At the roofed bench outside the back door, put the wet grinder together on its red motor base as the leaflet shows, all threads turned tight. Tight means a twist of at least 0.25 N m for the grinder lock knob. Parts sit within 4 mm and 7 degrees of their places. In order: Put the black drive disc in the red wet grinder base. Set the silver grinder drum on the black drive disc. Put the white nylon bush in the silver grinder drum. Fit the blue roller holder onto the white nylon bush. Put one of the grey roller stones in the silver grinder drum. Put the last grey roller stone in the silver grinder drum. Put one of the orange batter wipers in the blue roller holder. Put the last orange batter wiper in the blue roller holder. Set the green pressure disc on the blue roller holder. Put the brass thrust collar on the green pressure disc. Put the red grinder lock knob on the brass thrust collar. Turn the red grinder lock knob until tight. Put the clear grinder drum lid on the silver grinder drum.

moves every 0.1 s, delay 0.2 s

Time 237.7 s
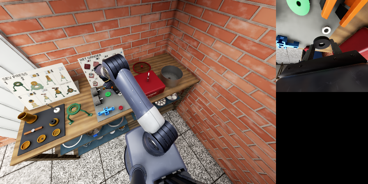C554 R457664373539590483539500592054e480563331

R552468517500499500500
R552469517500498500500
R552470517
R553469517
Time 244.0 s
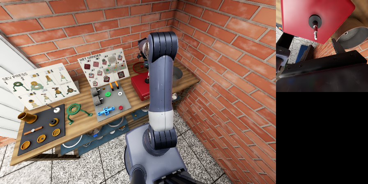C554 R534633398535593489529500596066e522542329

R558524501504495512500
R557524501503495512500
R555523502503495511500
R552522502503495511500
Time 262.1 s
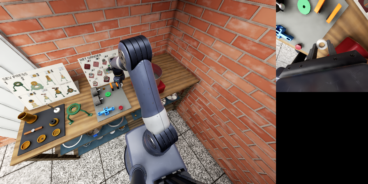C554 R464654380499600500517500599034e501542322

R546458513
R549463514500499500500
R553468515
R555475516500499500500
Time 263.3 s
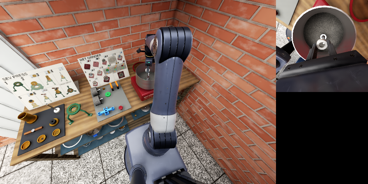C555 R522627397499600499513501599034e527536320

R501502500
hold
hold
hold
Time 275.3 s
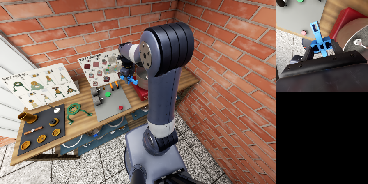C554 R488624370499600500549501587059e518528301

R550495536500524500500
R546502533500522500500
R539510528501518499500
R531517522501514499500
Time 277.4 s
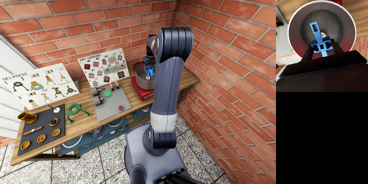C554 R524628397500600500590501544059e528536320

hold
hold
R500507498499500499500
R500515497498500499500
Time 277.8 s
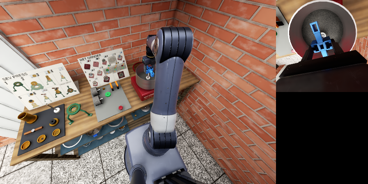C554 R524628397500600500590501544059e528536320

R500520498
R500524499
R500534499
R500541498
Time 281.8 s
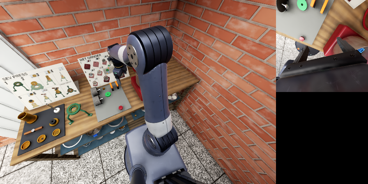C554 R472629375504600507530492595098e508532307

R440523476502479501500
R442528477502479501500
R445534478502479502500
R449537479502480502500
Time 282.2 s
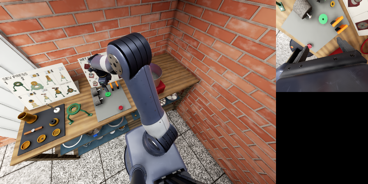C554 R445636364501599511498489599098e495537306

R459536483501484502500
R469532487501487501500
R480523492501491501500
R488515495500494501500
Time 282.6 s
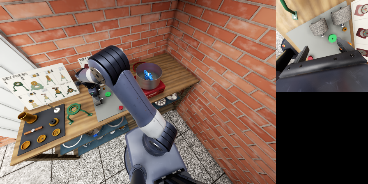C554 R420653354496599514466486593098e480546308

R494508497500497501500
R498504499
R500501500500500501500
R501500500
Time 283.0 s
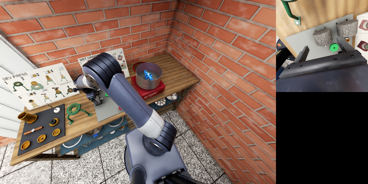C554 R413660351494599514457485589098e474551308

hold
hold
R499509503
R497520506501499500500
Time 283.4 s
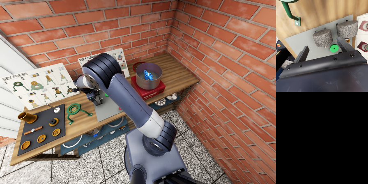C554 R413661351493599514457485589098e474551308

R497529507
R498531505
R499527504
R499520503
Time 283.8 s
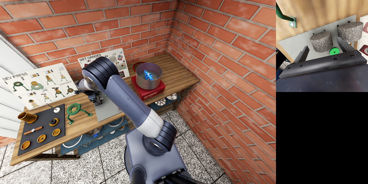C554 R412670354493599514456484588098e470556311

R500511501
R501506500
hold
R501500500
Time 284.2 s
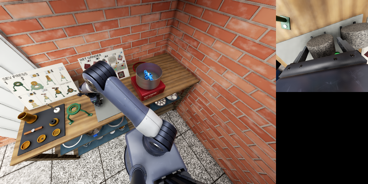C554 R411678355493599514456484588098e467562314

R501499500500500500460
R501499500500500500460
R501499499500500500460
R501499499500500500460
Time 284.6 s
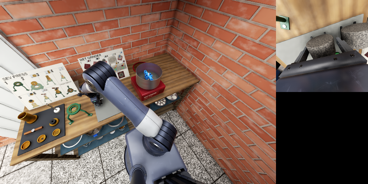C554 R411679355493599514456484588089e467562314

R501499500500500500490
R501499500500500500490
R501499500500500500490
hold
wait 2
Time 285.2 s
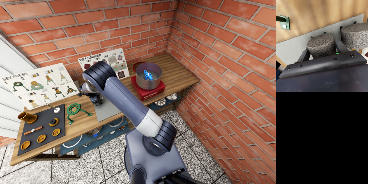C554 R411679355493599514456484588078e467562314

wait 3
R502499500
hold
hold
R503489501
R507478502
R516466505
R527457508499500500500
R534452512
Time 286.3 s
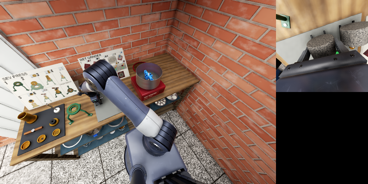C554 R412675355493599514456484588078e469560313

R538450513499500500500
R540450513499500499500
R541451514499500499500
R542452515499500500500
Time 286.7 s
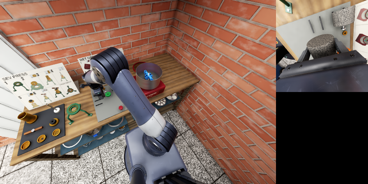C554 R426657360493599513456486589078e482546311

R543453515498500500500
R544453515
R546454515499500499500
R547457515499500499500
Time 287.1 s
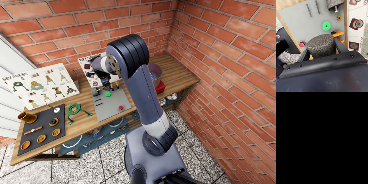C554 R443637366494599511456488589078e497536308

R548459517499500499500
R549460518499500499500
R549462517499500499500
R552465518498500499500
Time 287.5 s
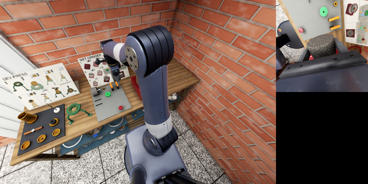C554 R463619373495600509456490589078e510530303

R554469519
R554478519499500499500
R554489518498501499500
R546511516498501498500
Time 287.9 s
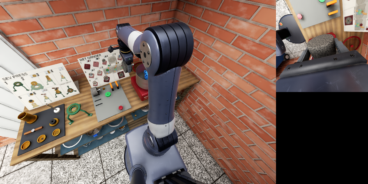C554 R482607380496600506455493589078e518528302

R538531513498500498500
R527547509
R517553505498500499500
R509551502
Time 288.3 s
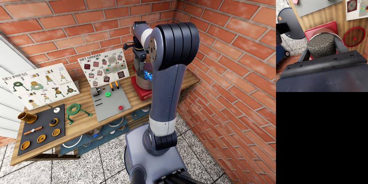C554 R505610388498600503456497590078e523530307

R505544501499500499500
R503529499
R501517499
R500508499500500500500
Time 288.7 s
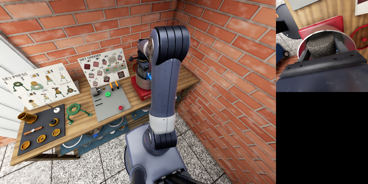C555 R510632390499600501456499590078e523534316

R500504499
hold
hold
hold
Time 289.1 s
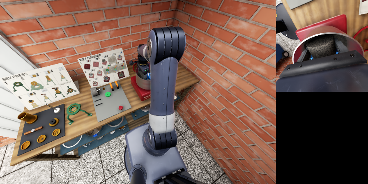C555 R510638390500600500456500590078e522536319

hold
hold
R500498498
hold
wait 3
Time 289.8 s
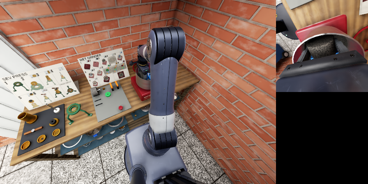C555 R510639390500600500456500590078e522536319

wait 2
R501498499
R501500500
R501502500
R501503500
R501503499
R501503499
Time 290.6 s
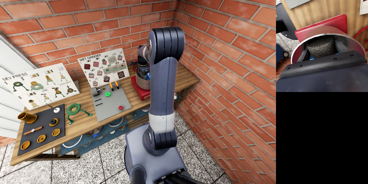C555 R510640390500600500456500590078e522536320

R501503499
R501503499
R500503499
R500503499500499499500
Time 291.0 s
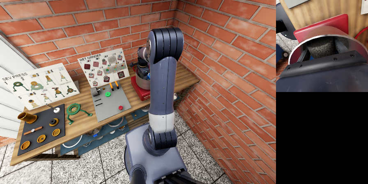C555 R510643390500600500456500590078e522537321

R500503498
R501502498
R501502499
R501502499
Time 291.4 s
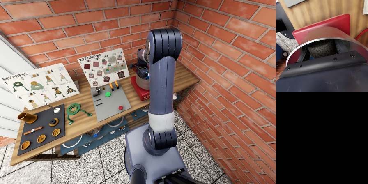C555 R510645390501600500455500589078e521538322

R500502499500499500500
hold
hold
R500497499
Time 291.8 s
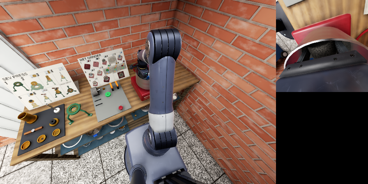C554 R510647390501600500454500589078e521538323

hold
hold
hold
R501500500500500500514
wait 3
R501498498
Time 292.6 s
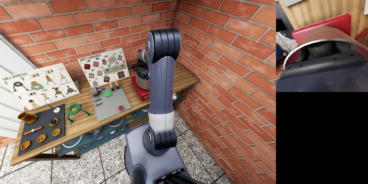C554 R510647390501600500454500589085e521538323

R500490498
R500479499
R500467500501500501500
R500459499
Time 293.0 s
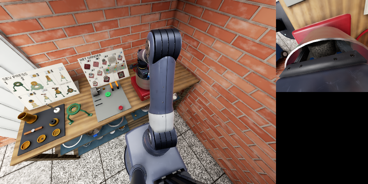C554 R510646390501600500454500589092e521538322

R495458498
R485463498501500500500
R469480496501500501500
R453496494502500501506
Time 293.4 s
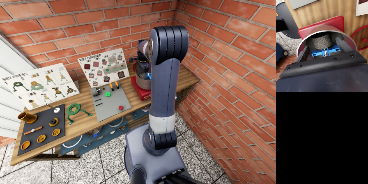C554 R509629390500600501454499589092e522533315

R442508493502500501500
R436513491502500502500
R433515491502500502500
R433515491502500502500
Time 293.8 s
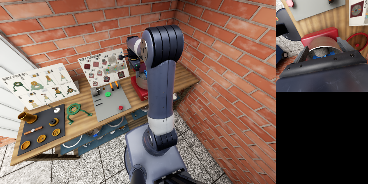C554 R491626388499600504454496589098e516533313

R433516491502501502500
R434516491502501502500
R434515492502500502500
R434515492503500502500
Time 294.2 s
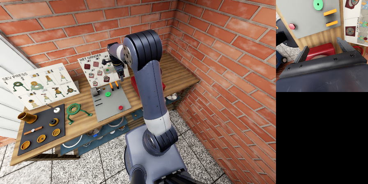C554 R465632385497600506454493589098e503538316

R436518492503500502500
R435522492
R439527492502500502500
R444532493
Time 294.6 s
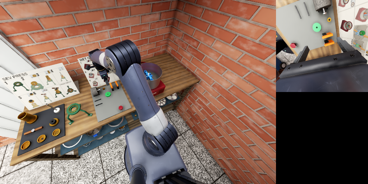C554 R432640381495599510455489589098e488547319

R453533494502500502500
R465531496502500502500
R478522497
R487515498501500501500
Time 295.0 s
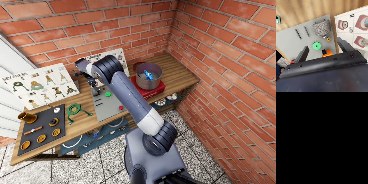C554 R410651378494599512455487588098e472562321

R493508499
R497504500
hold
R501499500
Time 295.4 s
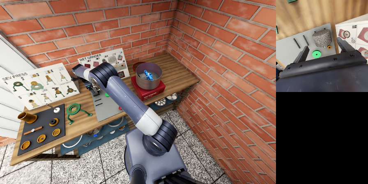C554 R401660376493599514456485588098e467570322

R501499499
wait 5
R502499500
hold
hold
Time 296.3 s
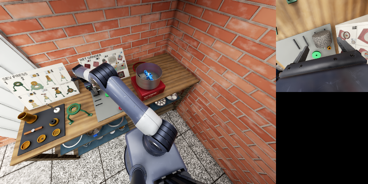C554 R400661376492599514456484588098e466570322

hold
R501509502
R501520504500501500500
R501529505
R500531504
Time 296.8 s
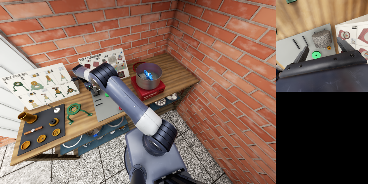C554 R400661377492599514456484588098e466571322

R499526503
R499518502
R500510501
R501506500
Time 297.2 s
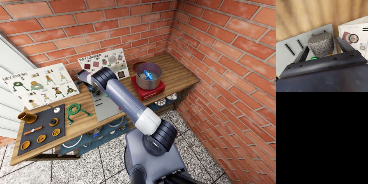C554 R400674379493599514456485589098e464579325

hold
hold
R501498499500500500460
R501498499500500500460
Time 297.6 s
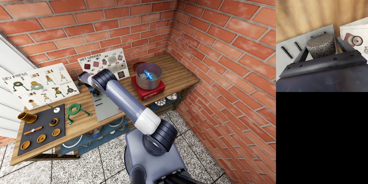C554 R399679380493599514456484589098e463582326

R501499500500500500460
R501499500500500500460
R501499500501500500460
R501499500501500501490
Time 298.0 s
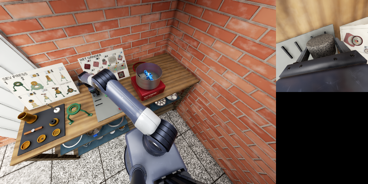C554 R399679379493599514456485589080e463582326

R501499500500500501490
R501499500500500500490
hold
hold
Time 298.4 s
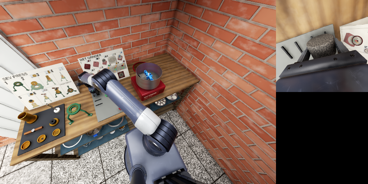C554 R399679379492599514456484589078e463581326

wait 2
R503489500500501500500
R507478501500504500500
R517465503500510501500
R529457504499517500500
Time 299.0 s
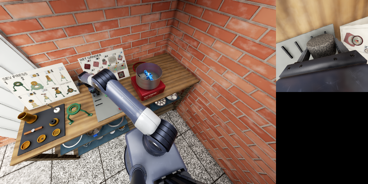C554 R400678379493599514457485589078e463581326

R538452507499522500500
R543452507499525500500
R547453507499527500500
R548454507498528499500
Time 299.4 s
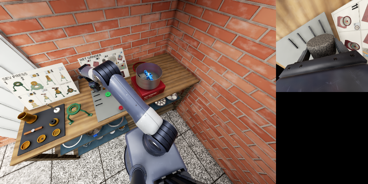C554 R410662381496599514478485597078e471567324

R549456508498528500500
R551458509498529500500
R553461508498531500500
R553464508499531500500
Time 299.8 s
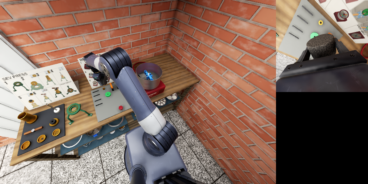C555 R431644385502599512519488597078e484552322

R556466509499532501500
R557469509498532501500
R559472510498533501500
R559475509499534501500
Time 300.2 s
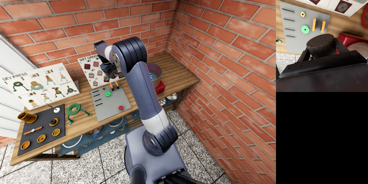C554 R450630388505599509556490582078e497543319

R560478510499534501500
R561482510499534501500
R563486510499535501500
R562489510500535501500
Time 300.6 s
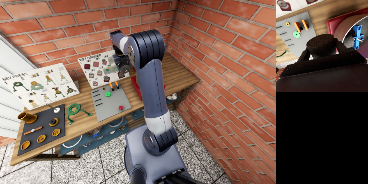C554 R478619393506600503592493540078e509537318

R562492510500535501500
R562495510500534502500
R562500511501535502500
R559506510501536501500
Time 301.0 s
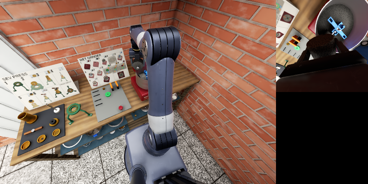C555 R502615397505600500600495494078e520536319

R552519508501537501500
R545532507501538501500
R529539505501532501500
R514537502501525500500
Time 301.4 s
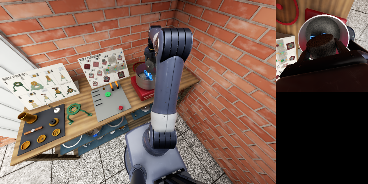C555 R528618402501600499583498444078e530538323

R505528500501517500500
R501517499501509500500
R500508499500504500500
R500503499500502500500
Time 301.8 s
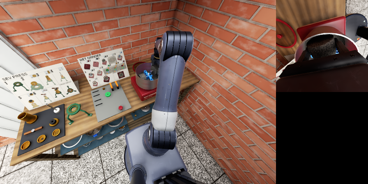C555 R539636404500600500548500412078e534542328

R500500499
hold
R500497499
hold
